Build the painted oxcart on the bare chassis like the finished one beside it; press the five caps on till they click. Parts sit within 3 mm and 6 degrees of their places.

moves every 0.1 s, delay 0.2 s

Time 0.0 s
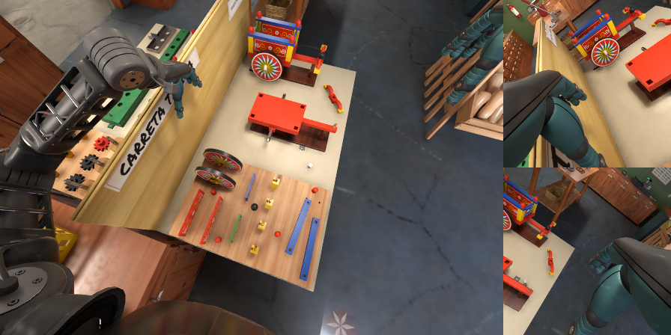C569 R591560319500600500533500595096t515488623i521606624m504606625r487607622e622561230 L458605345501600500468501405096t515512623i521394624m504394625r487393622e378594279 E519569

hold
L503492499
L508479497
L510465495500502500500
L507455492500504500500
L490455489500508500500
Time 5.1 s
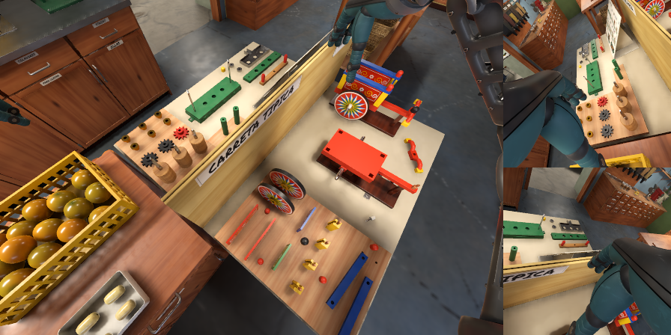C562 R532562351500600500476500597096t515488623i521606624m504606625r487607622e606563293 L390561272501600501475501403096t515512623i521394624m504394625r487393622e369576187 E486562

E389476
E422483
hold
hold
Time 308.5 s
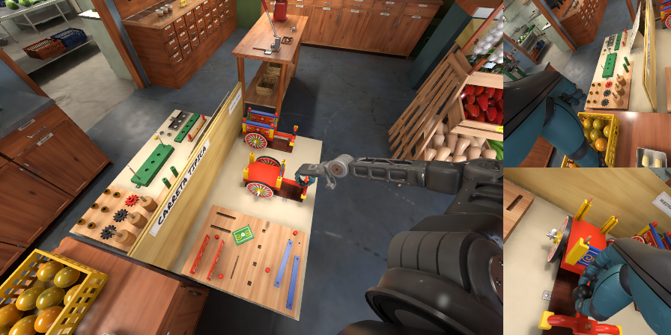C555 R564688365501600500415501553015t515532624i524564625m505561625r490542556e634586300 L387564202500600501533501406096t515512623i521394624m504394625r487393622e418577117 E452555

R512522513501495501500
R505517504500497500500
R501507501
hold
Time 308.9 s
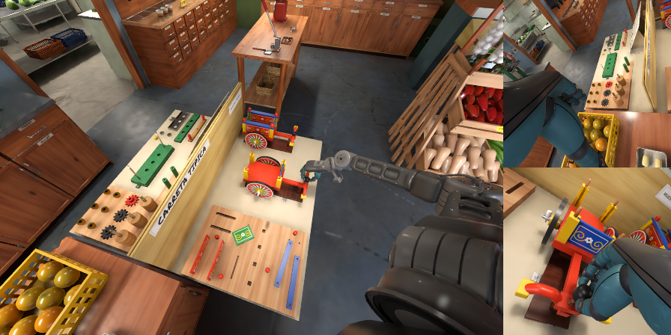C555 R573697374500600500411500546015t515532624i524564625m505561625r490542556e629602297 L387564201500600501533501406096t515512623i521394624m504394625r487393622e418577118 E452555

hold
hold
R500502499501500499500
R500504498502500498500
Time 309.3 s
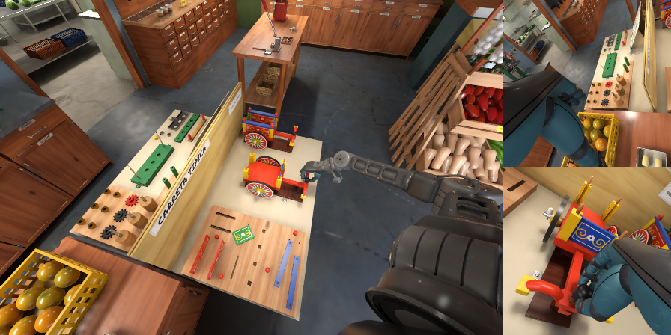C555 R573697374501600500411501546015t515532624i524564625m505561625r490542556e629602298 L387564202500600501533501406096t515512623i521394624m504394625r487393622e418577118 E452555

R500505498
R500505499501500499500
R500505500t500520494i498487496m500490495r500501500
R500505500
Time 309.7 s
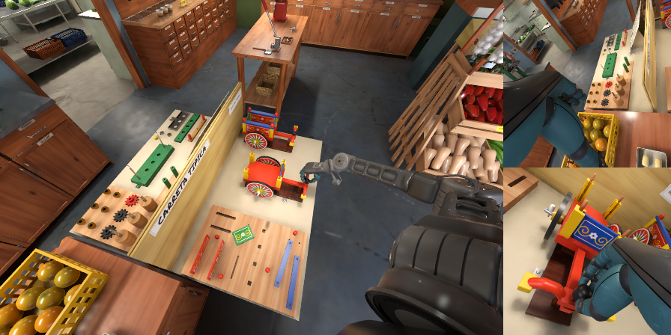C555 R573699374503600502411501546015t515532624i524564625m505561625r490542556e629601298 L387564202500600501533501406096t515512623i521394624m504394625r487393622e418577118 E452555

R500506500
hold
hold
R501501500
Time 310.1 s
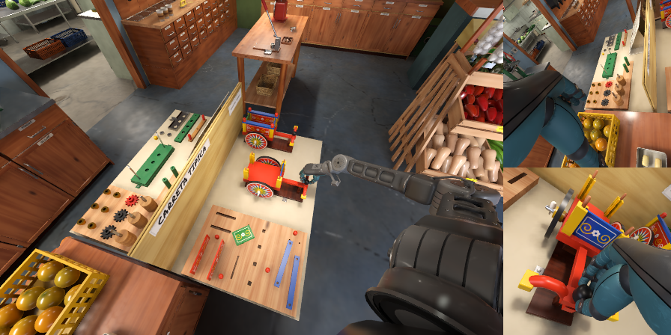C555 R573701374503600502411501546015t515531625i523563625m506561625r490543556e629603298 L387564202500600501533501406096t515512623i521394624m504394625r487393622e418577118 E452555

hold
hold
R501502500t503528489i498485495m500487494
R501504500500500501500t503530487i498484494
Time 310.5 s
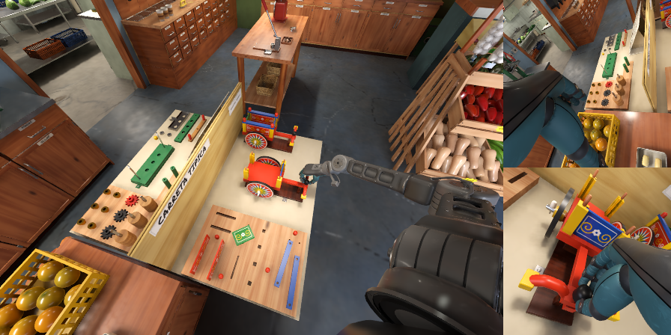C555 R573702374503600502411501546015t515531625i523563625m506561625r490543556e628603298 L387564202500600501533501406096t515512623i521394624m504394625r487393622e418577118 E452555

R501506498m500486493
R500508497
R500510495
R501510493
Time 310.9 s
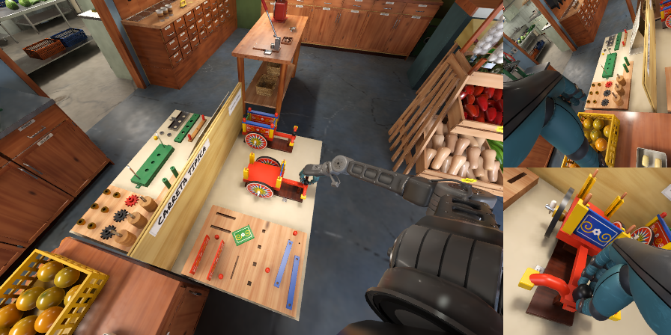C555 R573703374502600503411500546014t514532624i524563625m507561624r490543556e628605297 L387564202500600501533501406096t515512623i521394624m504394625r487393622e418577117 E452555

R501510493
R501508493t507529488m499488495
R501503496
R501498498
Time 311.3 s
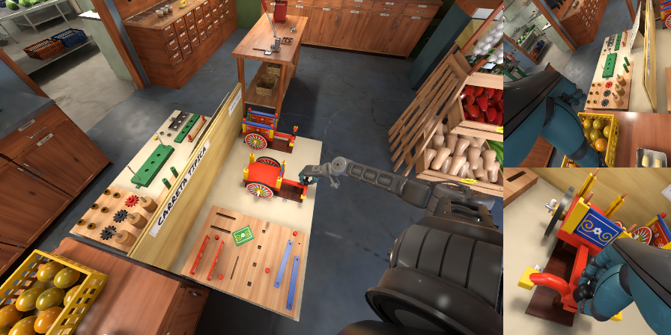C555 R573704374501600503412500547013t512533624i524562625m507560624r490543556e628606296 L387564202500600501533501406096t515512623i521394624m504394625r487393622e418577117 E452555

R501498499
hold
Rt509529488i496483494m499487494
hold
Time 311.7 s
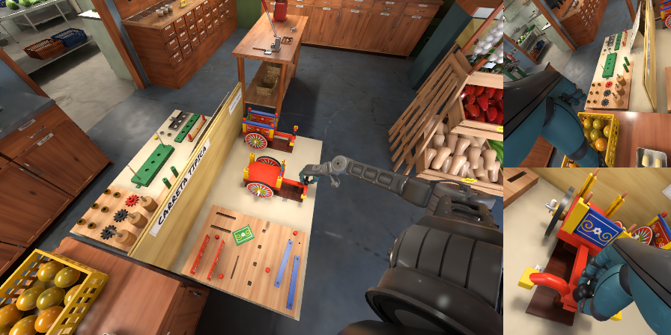C555 R573703374502600502411500546014t512533624i524563625m507560624r490543556e628606297 L387564202500600501533501406096t515512623i521394624m504394625r487393622e418577117 E452555

R500500500500500500500
hold
hold
hold
hold
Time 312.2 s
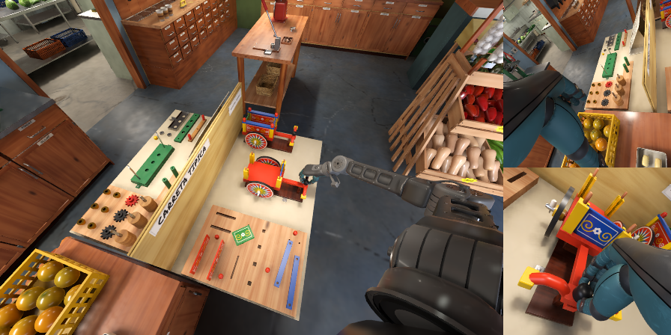C555 R573703374501600503411500546014t513533624i523563625m507560624r490543556e627606297 L387564202500600501533501406096t515512623i521394624m504394625r487393622e418577118 E452555

hold
hold
hold
Rt508528489i498483494m499488495
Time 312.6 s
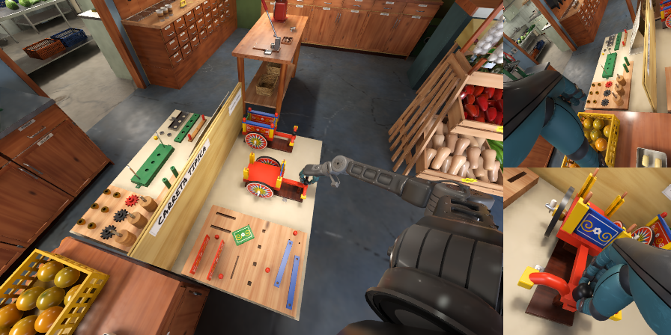C555 R573703374501600503411500546014t514533624i523563625m507560624r490543556e627606297 L387564202500600501533501406096t515512623i521394624m504394625r487393622e418577118 E452555

Rt504514496i499492498m499494498
R500498499t499500500i500501500m500501500
R500498498499500499500t500498500i500503500m500503500
Rt500496500i500504500m501505500
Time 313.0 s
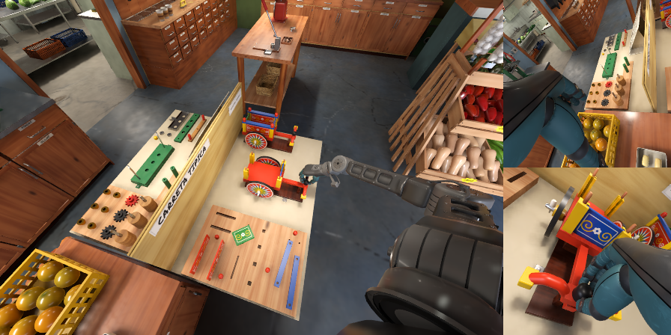C555 R573703374501600503411500546015t514532624i523563625m506560624r490543556e628606297 L387564202500600501533501406096t515512623i521394624m504394625r487393622e418577118 E452555

Rt501488500i500511500m501511500r500499503
Rt501475499i500522500m500526500r500499505
Rt501469500i500529500m500533500r500499505
Rt500478500i500520500m499523500r500499506
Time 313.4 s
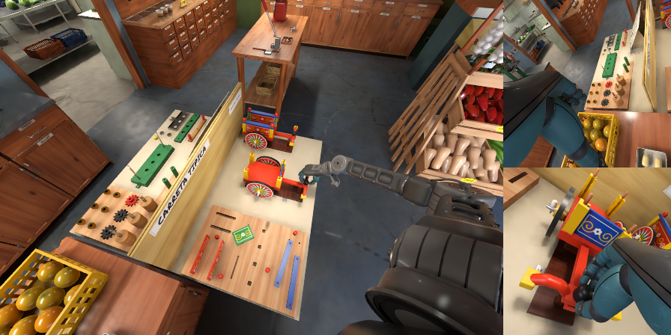C555 R573703374502600502411501546026t514527625i523569626m507566625r490543556e628605297 L387564202500600501533501406096t515512623i521394624m504394625r487393622e418577118 E452555

Rr500499505
Rr500499504
hold
Rr500499501
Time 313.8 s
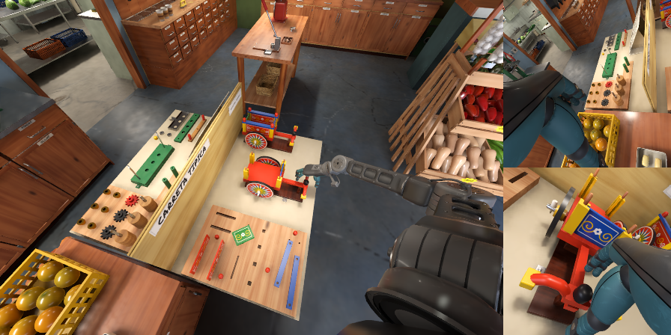C555 R573703374502600502411501546083t515498625i523596626m506596625r490541564e628605297 L387564202500600501533501406096t515512623i521394624m504394625r487393622e418577118 E452555

R501491501
R501477500
R493475491500502500500
R478486474500505500500e512475499
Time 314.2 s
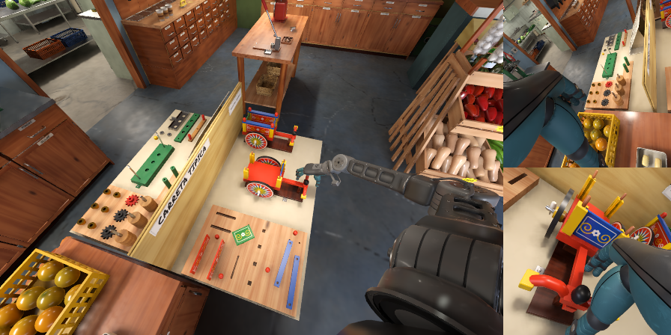C555 R573700374502600502411501546084t514497625i523596626m506596625r490540566e628604297 L387564201500600501533501406096t515512623i521394624m504394625r487393622e418577118 E452555

R470498464500507500500e508482499
R471504465500507500500e504495496
R472507467499507501500e503520480
R468510463499509501500e500546459
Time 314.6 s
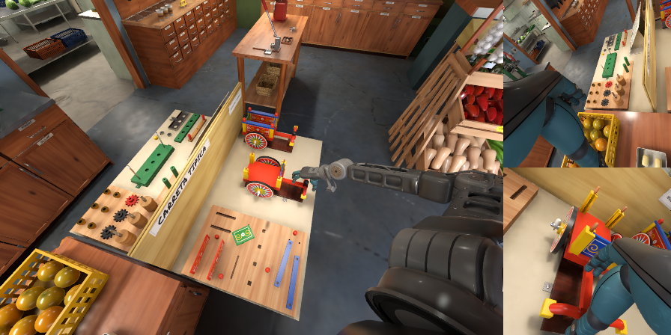C555 R564695363503600502415501553084t514497625i523596626m506596625r490540566e633594297 L387564201500600501533501406096t515512623i521394624m504394625r487393622e418577117 E452555

R463512458500511501500e492559445
R458512458500512500500
R456512460500512500500
R453512464500513500500
